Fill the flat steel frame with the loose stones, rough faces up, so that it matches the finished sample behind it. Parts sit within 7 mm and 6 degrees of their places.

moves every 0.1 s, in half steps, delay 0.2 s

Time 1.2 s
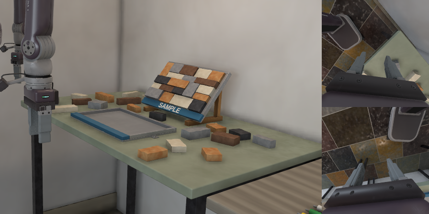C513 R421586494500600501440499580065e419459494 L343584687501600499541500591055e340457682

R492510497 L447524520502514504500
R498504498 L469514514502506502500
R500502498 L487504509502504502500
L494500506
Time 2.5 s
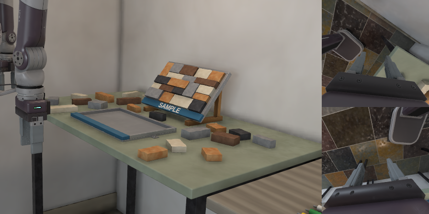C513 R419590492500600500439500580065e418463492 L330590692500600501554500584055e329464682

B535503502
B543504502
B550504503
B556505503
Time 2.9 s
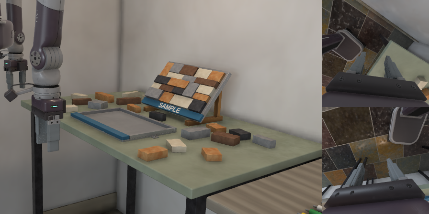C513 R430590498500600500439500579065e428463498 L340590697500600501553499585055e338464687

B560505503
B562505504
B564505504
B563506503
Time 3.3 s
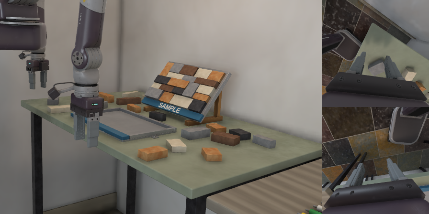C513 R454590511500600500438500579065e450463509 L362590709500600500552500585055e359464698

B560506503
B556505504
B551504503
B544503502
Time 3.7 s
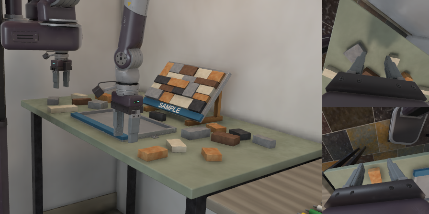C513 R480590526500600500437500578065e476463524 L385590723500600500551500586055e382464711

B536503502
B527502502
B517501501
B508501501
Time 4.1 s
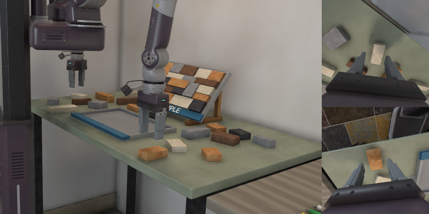C513 R496590535500600500437500578065e494463534 L401590731500600500551500586055e399464721

hold
hold
hold
hold
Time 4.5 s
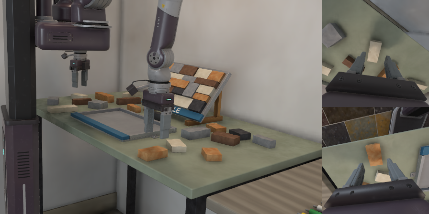C513 R499590536500600500437500577065e498463536 L403590732500600500551500586055e402464723

hold
hold
hold
hold
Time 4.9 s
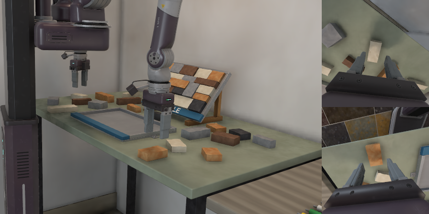C513 R499590537500600500437500577065e499463536 L403590732500600500551500586055e403464723

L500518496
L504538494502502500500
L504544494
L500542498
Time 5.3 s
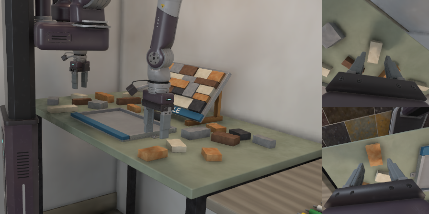C513 R499590536500600500437500577065e499463536 L403594732500600500551500586055e403466723

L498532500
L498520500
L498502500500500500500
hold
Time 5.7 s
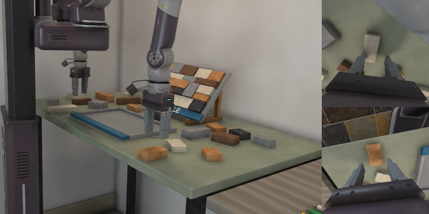C513 R499590536500600500437500577065e499463536 L403600731500600501551499586055e403473722

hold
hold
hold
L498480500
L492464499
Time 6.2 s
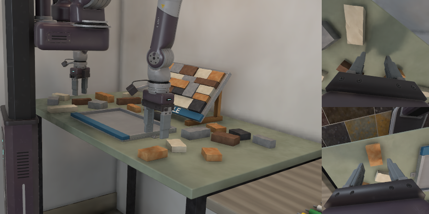C513 R499590536500600500437500577065e499463536 L403600731500600501551499586055e403474722

L461466491500496500500
L431476485500494500500
L418490482500492500500
L423502484498492500500
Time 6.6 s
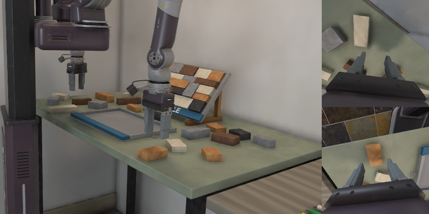C513 R499590536500600500437500577065e499463536 L398594730500600501550499587055e400468721

L443508490498494500500
L465512493
L484508497
L494504500
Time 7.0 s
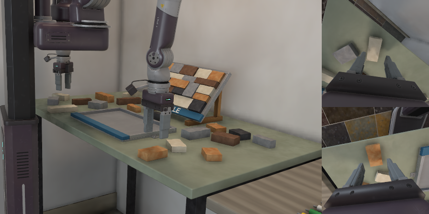C513 R499590536500600500437500577065e499463536 L383594728501600501545499589055e386468719

hold
hold
hold
L500510500
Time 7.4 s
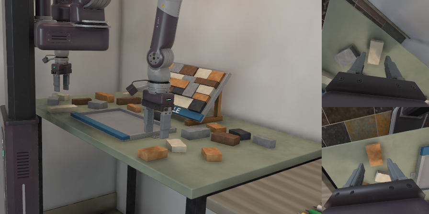C513 R499590536500600500437500577065e499463536 L382596727500600500545499589055e384469719

L500520500
L500526500
L498524500
L500518500
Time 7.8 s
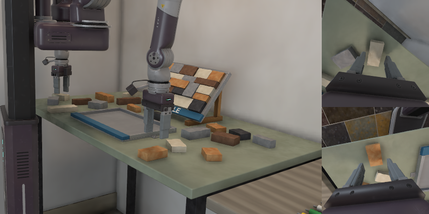C513 R499590536500600500437500577065e499463536 L382599727500600500545500589055e384472719

L500510500
hold
hold
hold
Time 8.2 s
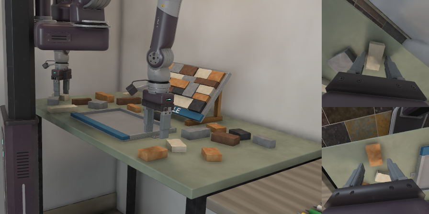C513 R499590536500600500437500577065e499463536 L382602728500600500545500589055e384476719

L500500500500498500472
hold
hold
hold
hold
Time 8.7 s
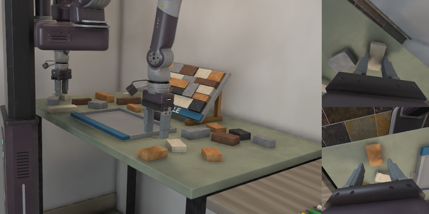C513 R499590536500600500437500577065e499463536 L382602728500600500545500590038e384476719

hold
L504474498
L513448491500502502500
L542436475
L575434452500504500500
L595448433500506498500
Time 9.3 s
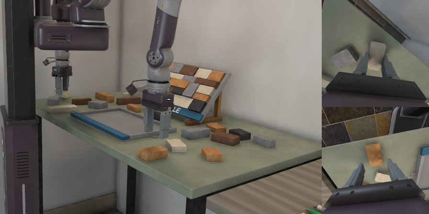C513 R499590537500600500437500577065e499463536 L383597727499600501545500589038e386471717

L600468422498506498500
L571484438498506498500
L537496463
L520500476498502496500
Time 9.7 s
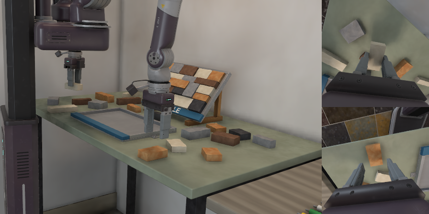C513 R499590536500600500437500577065e499463536 L402586714498600501548500588038e403460703

L517500481
L519498483500502500500
L521498480
L522498478500502498500
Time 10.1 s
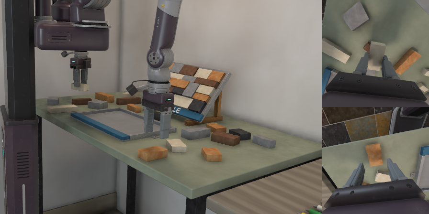C513 R499590536500600500437500577065e499463536 L409586708500600500550500587038e408459699

L524498478500504496500
L523498480
L520500478e522498504
L544500448498506500500
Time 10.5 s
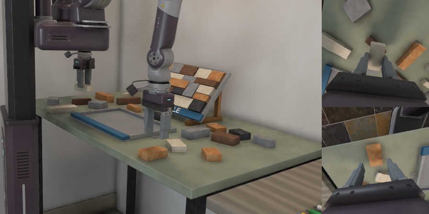C513 R499590536500600500437500577065e499463536 L414585703500600500552500585038e412459695

L574502414500510502500
L586500391500512502500
L587498385498512498500
L581498383498510496500
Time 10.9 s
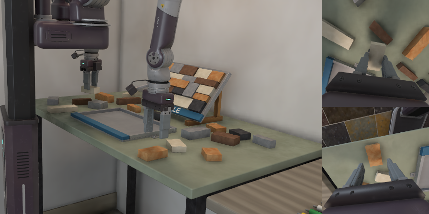C513 R499590537500600500437500577065e499463536 L424586692498600501556500583038e424459691

L575498384498508496500
L573498384496508496500
L573498384496506498500
L575496384498504498500
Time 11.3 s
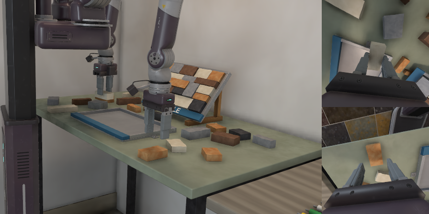C513 R499590536500600500437500577065e499463536 L443586666499600502566499575038e444459665

L575496382498508500500
L581494379500512500500
L579496380500512498500
L575502378496510498500
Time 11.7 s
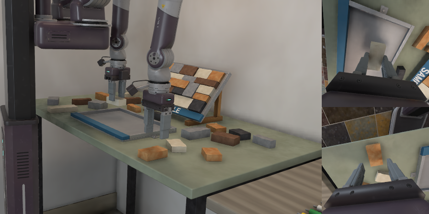C513 R499590536500600500437500577065e499463536 L459586639499600500571501571038e451460642

L577508382496508498500
L572518396498508498500
L564528413498506498500
L544532440496504498500
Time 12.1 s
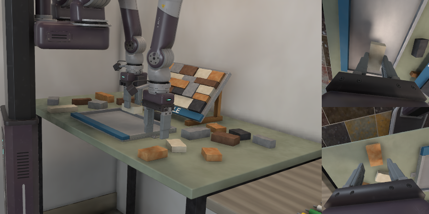C513 R499590536500600500437500577065e499463536 L476588613499600501576500565038e454466627

L524530468
L511520487
L504508498
L500502500
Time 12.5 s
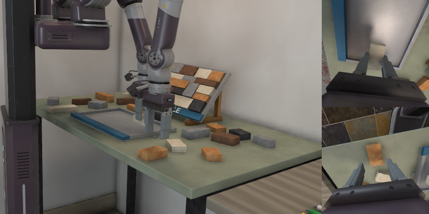C513 R499590536500600500437500577065e499463536 L487595599499600500578501563038e458477619

hold
hold
hold
hold
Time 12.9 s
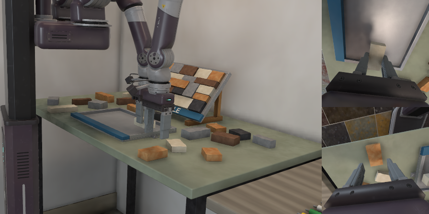C513 R499590536500600500437500577065e499463536 L487597598500600500578500563038e458479619

hold
hold
L496496502
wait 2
L496500502
L496504504
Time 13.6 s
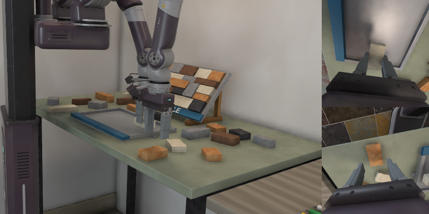C513 R499590536500600500437500577065e499463536 L487596599500600500578500563038e458479619

L496510504500500498500
L498514502
L500514498
L502510496
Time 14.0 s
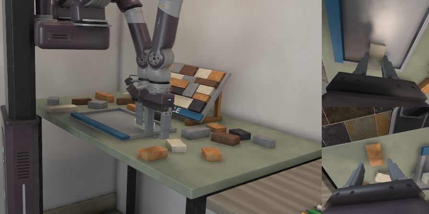C513 R499590536500600500437500577065e499463536 L487598599500600500578500563038e458480619

L500506498
hold
hold
hold
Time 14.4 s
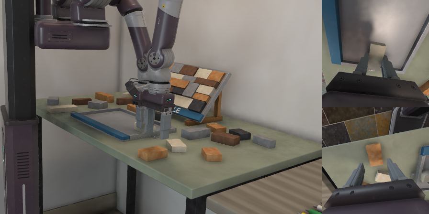C513 R499590536500600500437500577065e499463536 L487601598500600500578500563038e459483619

L498498500500500500514
L498498500500500500508
hold
hold
R496500498 L496486502
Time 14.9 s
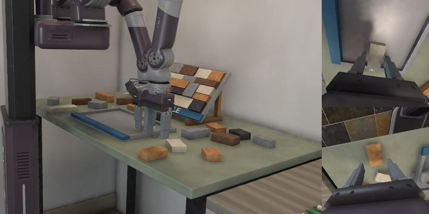C513 R499590536500600500437500577065e499463536 L488601598500600500578500563046e459483619

R492506495 L496464504
R490518495 L484452527500500500504
R490530495 L463456565500496500500
R492536497 L447470596502494500500
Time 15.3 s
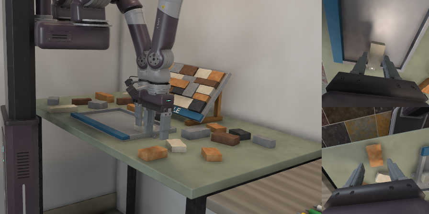C513 R498592535500600500437500577065e499465535 L487596599501600499578500563046e458476620

R494540500 L439482615502492502500
R498538502 L433492621500490502500
R500526500 L431498624502490502500
R498512500500500498470 L431500624502490500500
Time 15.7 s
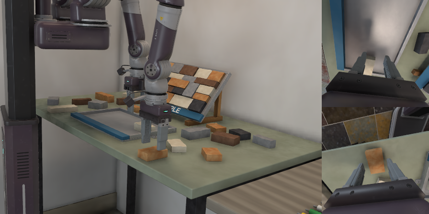C513 R497600535500600500437499577065e499472533 L477590617501600500575500566050e456467629

L431500624502488500500
R498498500 L438500607502488502500
L454500580502492502500
L467498561500494502500
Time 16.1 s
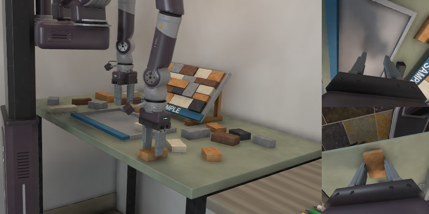C513 R497604535500600501437500577048e500476532 L463590644501600500570499572050e455463646

L470498554500494500500e481498546
L469498561502494500500
L455498590502492500500
L441500615502488500500
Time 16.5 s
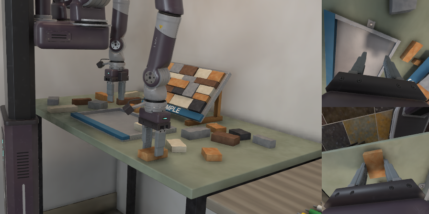C513 R497604534500600501437500577048e500476532 L454590659501600499566501575050e450463660

L433500623504486502500
R498498502 L433498625504486502500
L435498617502494500500
L435500613502496500500
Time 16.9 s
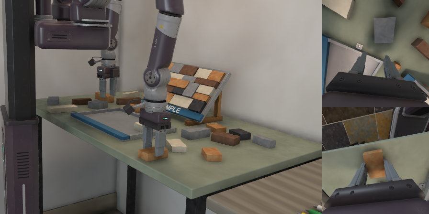C513 R497604535500600500437500577048e500476532 L442590682500600499557501582050e438463681

L437500615502496500500
L437500617502490500500
L440496613502492500500
L447496594502494500500
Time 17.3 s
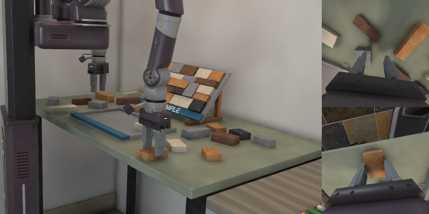C513 R497604535500600500437500577048e500476532 L427590708500600500552500585050e424464701

L459498569
L473500546
L486498525502498502500
L493498509
